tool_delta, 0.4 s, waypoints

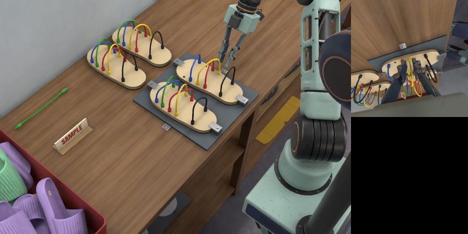R 176 1106 1071, -29 89 -34, 74 -2 -67, 19. Base. Camera 1191, 0 80 60, 100 0 0

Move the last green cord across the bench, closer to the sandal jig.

R435472452504496536501 B500500500
